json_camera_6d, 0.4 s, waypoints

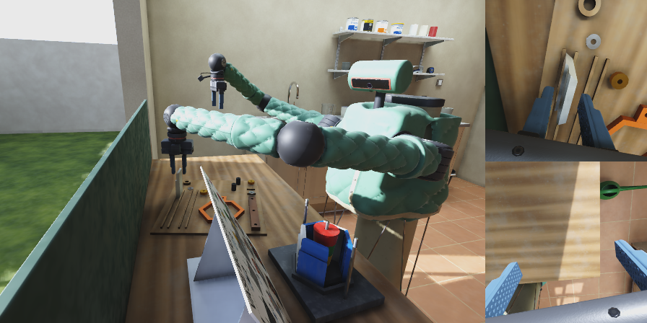R -131 -294 1381, -3 95 32, -38 -31 87, 110. L -246 35 1023, -3 95 32, 100 2 3, 30. Camera 1344, 3 -95 -32
{"right": {"position": [-0.131, -0.294, 1.381], "rotation": [-0.923, 0.098, -0.372, -0.383, -0.308, 0.871], "gripper": 0.110}, "left": {"position": [-0.246, 0.035, 1.023], "rotation": [-0.026, -0.322, 0.946, 0.999, 0.021, 0.034], "gripper": 0.030}}

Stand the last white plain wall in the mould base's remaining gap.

{"right": {"position": [-0.131, -0.294, 1.382], "rotation": [-0.923, 0.097, -0.372, -0.383, -0.309, 0.871], "gripper": 0.110}, "left": {"position": [-0.246, 0.039, 1.024], "rotation": [-0.026, -0.322, 0.947, 0.999, 0.021, 0.035], "gripper": 0.000}}
